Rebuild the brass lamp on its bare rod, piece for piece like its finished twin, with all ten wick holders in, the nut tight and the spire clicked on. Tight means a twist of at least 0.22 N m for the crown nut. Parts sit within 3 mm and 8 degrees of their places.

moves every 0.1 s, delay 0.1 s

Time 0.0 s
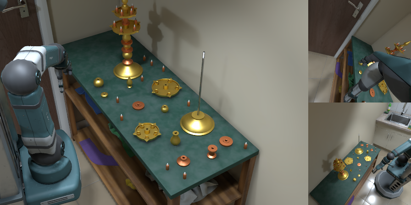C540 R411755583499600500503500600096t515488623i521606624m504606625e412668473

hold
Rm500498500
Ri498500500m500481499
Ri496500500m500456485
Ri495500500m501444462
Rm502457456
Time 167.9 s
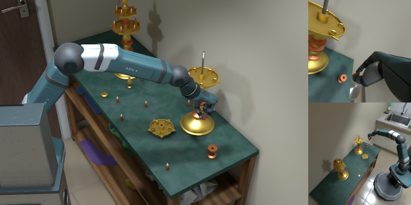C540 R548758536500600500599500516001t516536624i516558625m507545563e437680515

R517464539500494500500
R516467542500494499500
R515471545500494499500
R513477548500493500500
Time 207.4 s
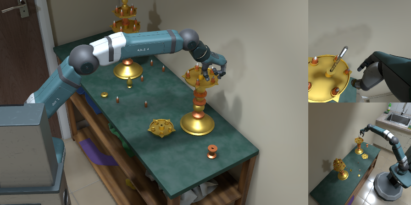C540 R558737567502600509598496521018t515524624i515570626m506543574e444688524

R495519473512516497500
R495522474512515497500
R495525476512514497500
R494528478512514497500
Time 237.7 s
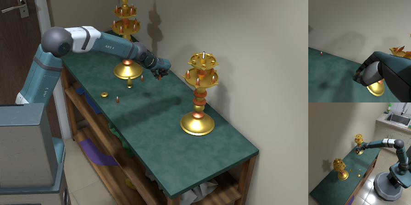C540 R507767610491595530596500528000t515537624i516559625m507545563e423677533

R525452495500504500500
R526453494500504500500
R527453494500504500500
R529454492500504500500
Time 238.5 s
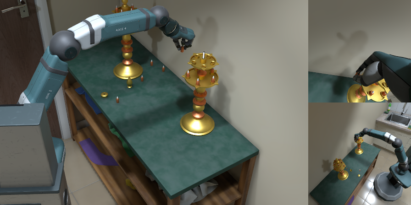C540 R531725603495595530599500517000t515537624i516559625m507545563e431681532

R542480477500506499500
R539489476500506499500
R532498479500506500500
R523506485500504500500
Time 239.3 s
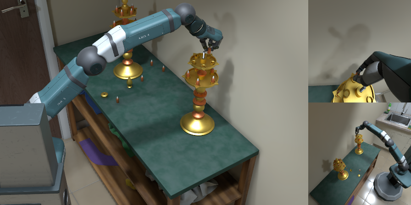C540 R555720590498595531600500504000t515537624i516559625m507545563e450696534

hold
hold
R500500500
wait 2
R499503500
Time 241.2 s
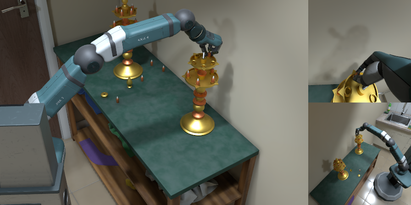C540 R555725590499595531600500504000t515537624i516559625m507545563e448694533

Rt501504499i501496499
Rt500499500i500501500
Rt500497500i500503500
Rt499495500i499505500
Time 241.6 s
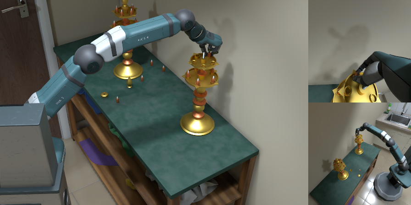C540 R555725590499595531600500504002t516535624i516560625m507545563e448694533

Rt500493500i499507500m500499505
Ri499508500m500499504
Ri499508501m500499508
R500499500t500499500i499507501m500500505
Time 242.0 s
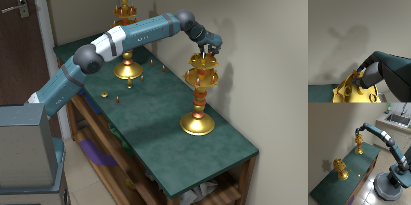C540 R555725590499595531600500504011t515528624i515565624m507544566e448694533

R498489500
R495479501500499500500i500499500m499500502
R487477505500498499500i501496500m499500502
R480483510499496499500
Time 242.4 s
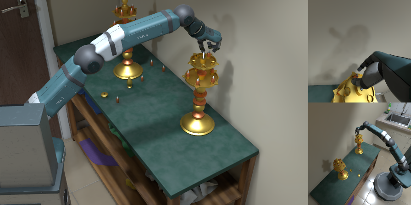C540 R554719590499595531600500505014t515528624i515570625m506544571e448694533

R470493515498493499500i500497500m500500502
R462505519498492499500m500500502
R457515519498492498500
R456523517498491499500
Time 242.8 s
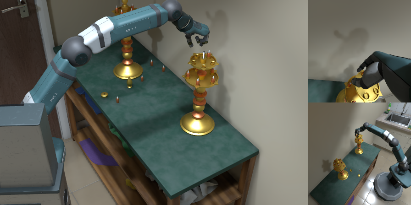C540 R540719597498596529599498514012t515528624i515567626m506544573e438686533

R457529515498492499500m500500501
R458532514498492500500
R459534512498493500500
R460535511498493500500
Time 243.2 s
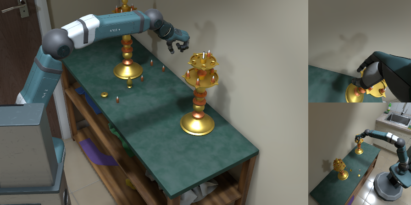C540 R522731602496597526596497526012t515528624i515566626m506543574e425677529

R461536510498493500500
R461536510498493500500
R461537510498493500500
R462537509498493500500
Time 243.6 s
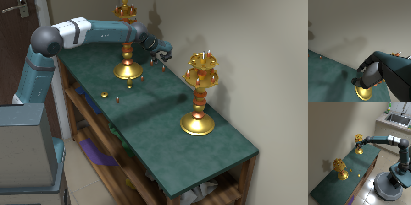C540 R506746606494597523593497536012t515528624i515566626m506543574e417673528

R462538509498493500500
R462538509498492500500
R462538509498492500500
R462538509499492500500
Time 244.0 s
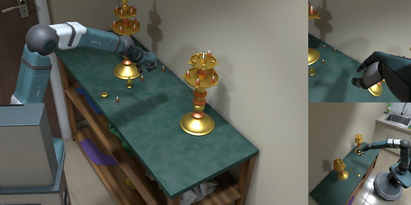C540 R493760609492598520589498545012t515528624i515566626m506543574e414672528

R462538509499492501500
R462538509498492501500
R462539508498492500500
R463539508499492500500
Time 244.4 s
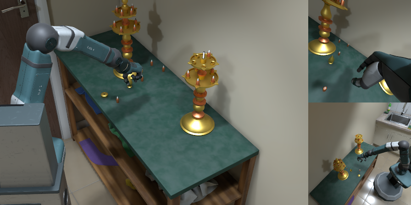C540 R477777612490598517583499555012t515528624i515566626m506543574e413673532

R465539509499492500500
R468537509499492500500
R476530508499494500500
R485522506500496500500
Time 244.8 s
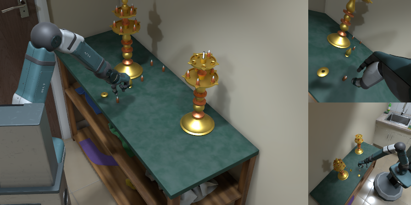C540 R461795615488598513575500566012t515528624i515566626m506543574e414676539

R493512504
hold
hold
hold
R500505504
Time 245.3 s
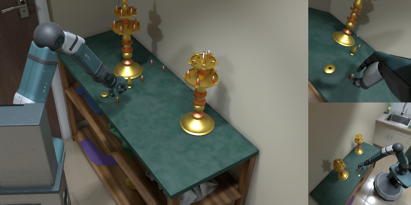C540 R459799617488598513574500567012t515528624i515566626m506543574e415678543

R500511507500499500500
R500516508
R500518505
R500516503
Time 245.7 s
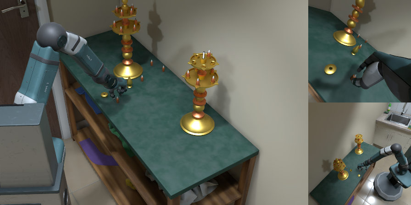C540 R459802619488598513573500568012t515528624i515566626m506543574e417681547

R500511501
R500506500
hold
hold
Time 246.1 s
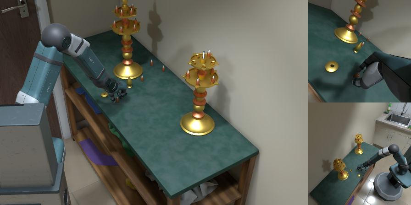C540 R459808620488598513573500568012t515528624i515566626m506543574e419684550

hold
Rt500504500i500495500
hold
Rt500504500i501494500
Rt500504500i501494500
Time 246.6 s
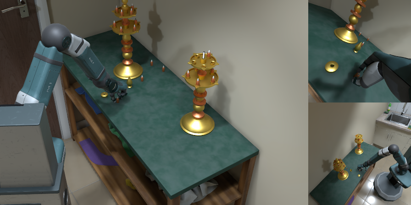C540 R459808620488598513573500568007t515531624i515562626m506543574e419684550

Rt500504500i501494500
Rt499504500i500494500
Rt500502499i500497499
Rt500507498i501491497m500500498
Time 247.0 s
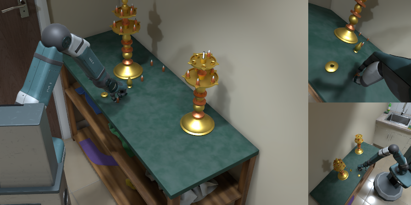C540 R459808620488598513573500568002t515533625i516558626m506544574e419684550

Rt501513495i502486494m500500497
Rt502516495i503485494
Rt502517495i503485494m500500497
Rt502516495m500500497
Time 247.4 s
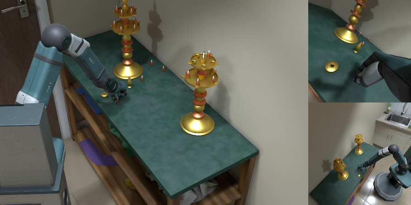C540 R459808620488598513573500568001t515534624i516556625m506544572e419684550

R500496500m500500497
R500490500t502511496i501490496m500500497
R502481497t501507498i500494498m500500497
R506472493500502500500m500500497
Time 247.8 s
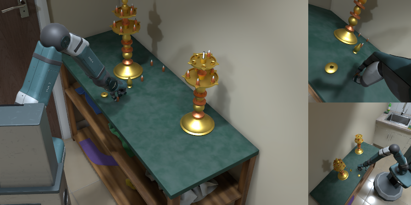C540 R459805620488598513573500568001t515535624i517557625m506544568e419683549

R513464486500504500500m500500497
R520461479500506500500t501507498m500500497
R525460474500508500500
R527461472499509500500t501508498i501491497m500501498
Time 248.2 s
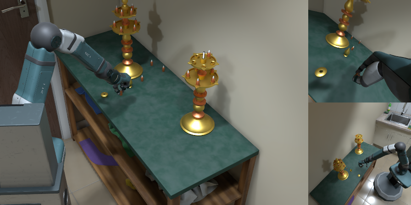C540 R465790613489598514578499563001t515534624i516557626m506544564e414676539

R528462471499509500500t501510497i501489496
R529462470499509500500t502512497i502488496
R530462469499509500500t502513496i503486495
R531463469500509500500t502515495i503485494
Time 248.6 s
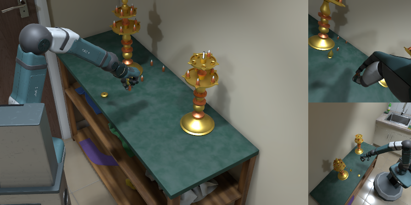C540 R476774601491598515585500552001t516535624i516557625m506545563e409671526

R531463469500509500500i502484494
R531463469500509500500
R532463469500509500500i502485494
R532464469499509500500
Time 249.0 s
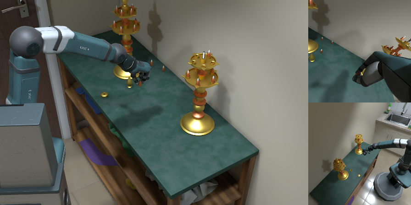C540 R489759589493598516591500540001t516535624i516556625m506545563e405668518

R532464470499509500500
R533464470500509500500
R534464471500509500500
R535465472500508500500
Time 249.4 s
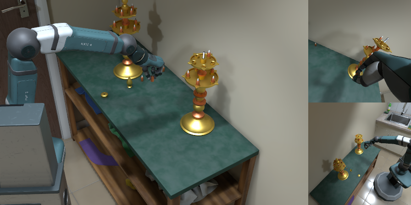C540 R500745578495598517596500530001t516535624i517556625m506545563e403668515

R537466474499508500500
R539467477500507500500
R542469482500506499500
R545471488500505499500
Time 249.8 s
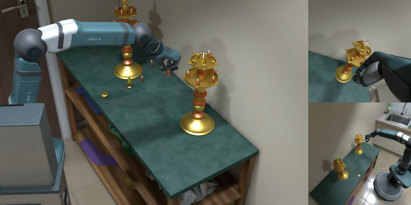C540 R517729567496598517599501517001t516535624i517556625m506545563e409669515

R548475497500504500500
R549480506
R550485514
R549489521
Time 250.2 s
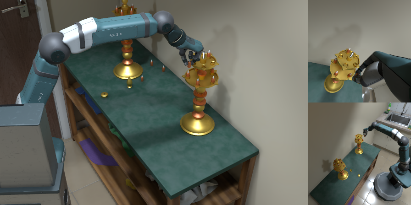C540 R537719568497598517599501512001t516535624i517556625m506545563e425675520

R545494524500499499500
R539500523
R528506518500499499500
R517510512
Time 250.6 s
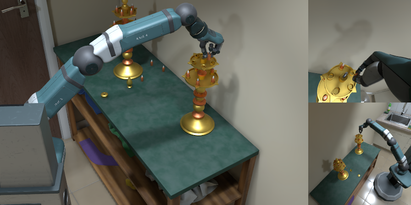C540 R555717576496599517599501514001t516535624i517556625m506545563e448692529

R508508507t501513495i502487495
R503504504t501508497i501492497
R502502502501500499500t501506498i501493498
hold
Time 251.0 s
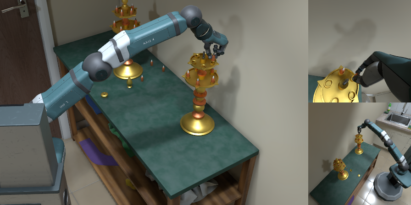C540 R558720579497598517599501514001t516534624i517557625m506545563e454701532

hold
Rt500507498
hold
hold
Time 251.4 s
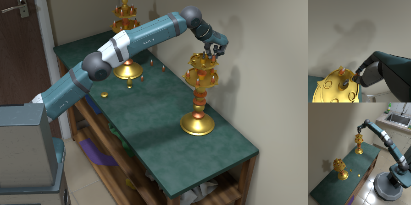C540 R559721579497598517599500514001t516534624i517557626m506545563e454700532

R499503501
R499506501
R499506501
R500505500
